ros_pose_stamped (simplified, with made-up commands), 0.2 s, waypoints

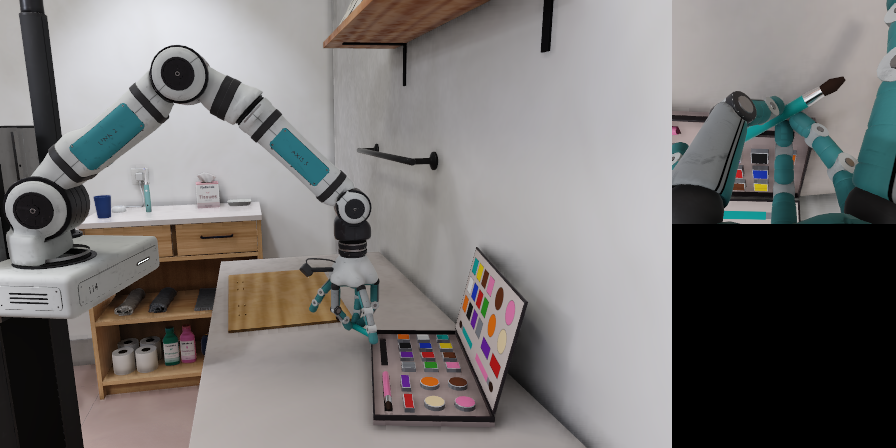R 630 136 58, 0 0 -100, 73 69 0, 10, tips 0 -13 147, 104 -34 136, 8 11 146, -7 10 147, -104 -34 136. Base. Camera 717 -851 474, -12 97 -20, 99 12 -2
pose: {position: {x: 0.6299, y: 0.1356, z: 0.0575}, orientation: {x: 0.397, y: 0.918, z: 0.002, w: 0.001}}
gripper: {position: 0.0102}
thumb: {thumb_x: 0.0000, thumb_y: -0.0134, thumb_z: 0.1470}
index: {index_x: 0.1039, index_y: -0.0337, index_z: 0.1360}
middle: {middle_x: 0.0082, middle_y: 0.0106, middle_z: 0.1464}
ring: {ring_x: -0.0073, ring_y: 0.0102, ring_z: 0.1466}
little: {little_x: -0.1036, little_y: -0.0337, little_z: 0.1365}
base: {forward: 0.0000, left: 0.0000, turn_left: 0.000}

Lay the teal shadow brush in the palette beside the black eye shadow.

pose: {position: {x: 0.6491, y: 0.1247, z: 0.0580}, orientation: {x: 0.473, y: 0.881, z: 0.001, w: 0.001}}
gripper: {position: 0.0000}
thumb: {thumb_x: 0.0000, thumb_y: -0.0094, thumb_z: 0.1451}
index: {index_x: 0.1039, index_y: -0.0336, index_z: 0.1362}
middle: {middle_x: 0.0078, middle_y: 0.0088, middle_z: 0.1455}
ring: {ring_x: -0.0061, ring_y: 0.0074, ring_z: 0.1453}
little: {little_x: -0.1033, little_y: -0.0336, little_z: 0.1367}
